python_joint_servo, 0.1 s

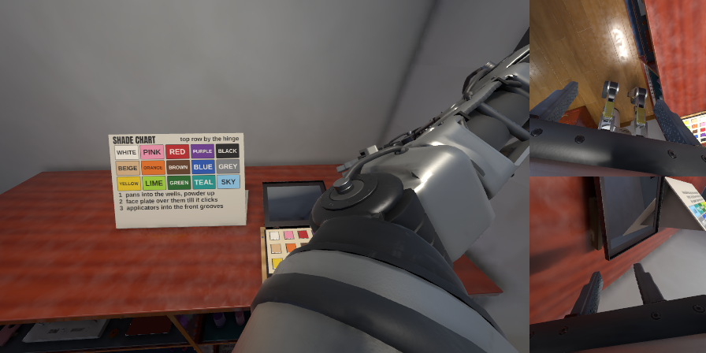R joints 50 127 -116 73 22 69 110, 102 -664 132, 78 16 -60, 37 65 66, 46. L joints 138 28 -114 81 -50 98 -133, 442 146 370, 0 0 -100, 0 -100 0, 110. Torso joints 337. Base. Head -60 34. Camera 84 -77 469, 41 -72 -57, -87 -50 0
right.servo_j([0.865, 2.225, -2.030, 1.279, 0.383, 1.208, 1.923])
right.gripper.move(0.046)
left.servo_j([2.403, 0.480, -1.992, 1.418, -0.866, 1.709, -2.314])
left.gripper.move(0.110)
torso.move(0.337)
base.move(0.000, 0.000, 0.000)
head.move(-1.052, 0.601)

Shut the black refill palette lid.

right.servo_j([0.822, 2.107, -2.030, 1.191, 0.377, 1.227, 2.099])
left.servo_j([2.404, 0.478, -1.991, 1.412, -0.865, 1.713, -2.316])
torso.move(0.336)
head.move(-1.050, 0.600)
